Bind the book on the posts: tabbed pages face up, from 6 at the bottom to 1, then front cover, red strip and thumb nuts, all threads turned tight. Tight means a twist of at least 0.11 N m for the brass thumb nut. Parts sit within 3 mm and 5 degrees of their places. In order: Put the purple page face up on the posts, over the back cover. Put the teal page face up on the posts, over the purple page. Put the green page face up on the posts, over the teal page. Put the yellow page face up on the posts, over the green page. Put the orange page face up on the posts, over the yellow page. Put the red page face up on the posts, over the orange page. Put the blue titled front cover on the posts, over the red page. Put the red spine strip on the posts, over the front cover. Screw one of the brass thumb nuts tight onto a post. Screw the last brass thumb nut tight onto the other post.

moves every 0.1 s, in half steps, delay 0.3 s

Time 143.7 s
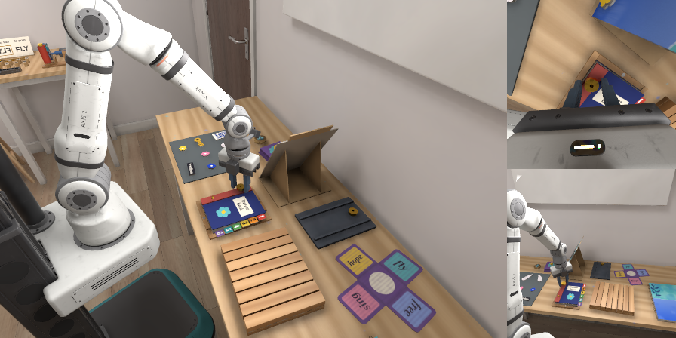C538 R487657425500600500592500461034e424532405

R500500500500390502500
R500500500500388500500
R500498500500388500500
R500498500500390500500
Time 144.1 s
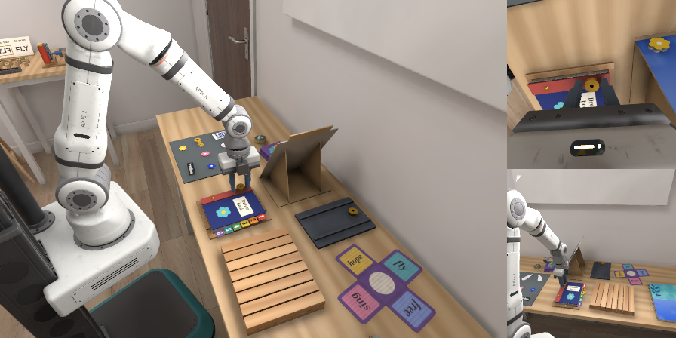C538 R487657425500600500591500542034e424532405

R500500500500390500500
R500500500500388502500
R500500500500388502500
R500500500500390500500
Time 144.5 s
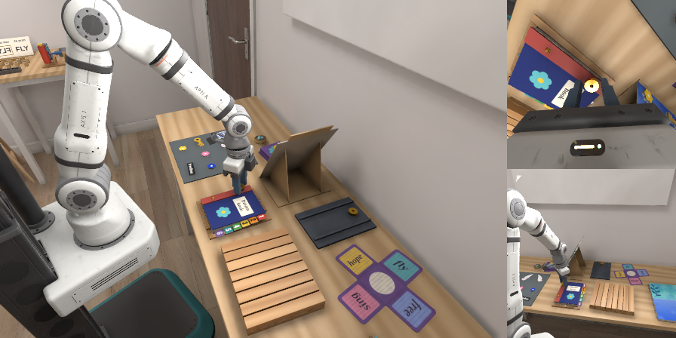C538 R487657425500600500529500596034e424532405

R500500500500390500500
R500498500500388500500
R500500500500388500500
R500500500500390500500
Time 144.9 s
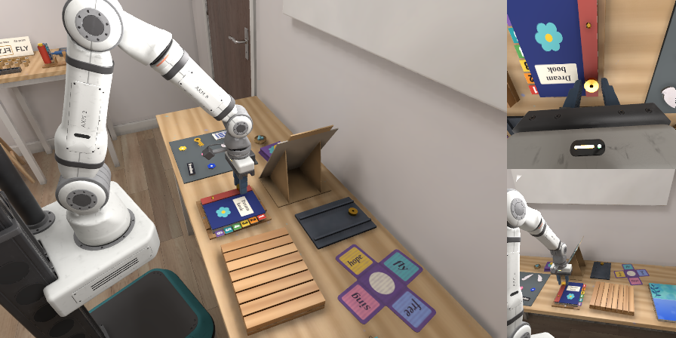C538 R487657425500600500449500586034e424532405

R500500500500390500500
R500500500500388502500
R500498500500388500500
R500500500500396500500
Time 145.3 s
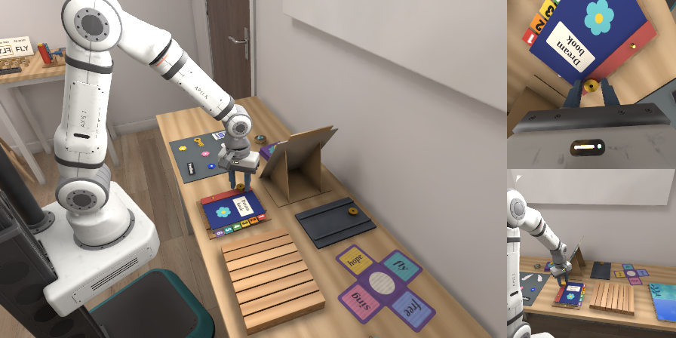C538 R487657425500600500402500520034e424532405

R500500500500436500500
R500500500500478500500
hold
R500498500500500500466
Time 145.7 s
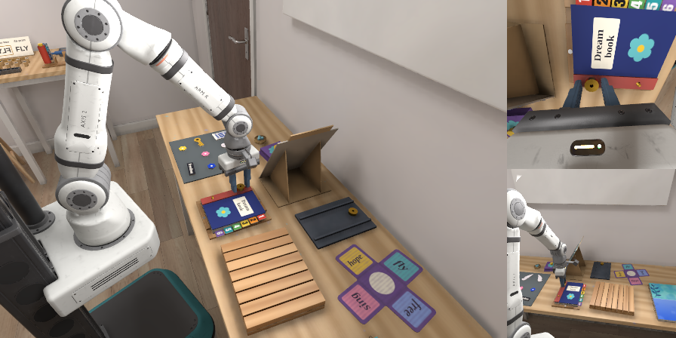C538 R487657425500600500419500442034e424532405

hold
R500500500
hold
hold
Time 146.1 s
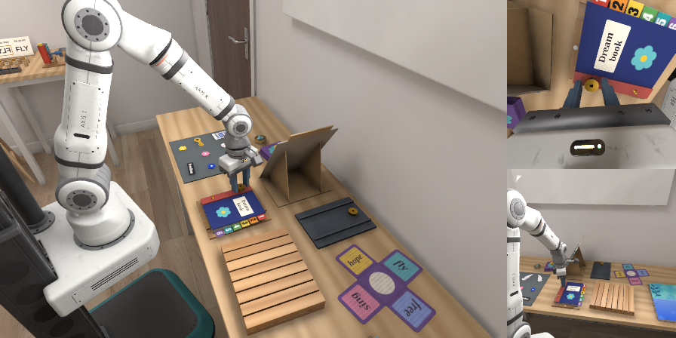C538 R487657425500600500425500434034e424532405

hold
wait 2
R500500500500544500500
R500500500500588500500
R500500500500602500500
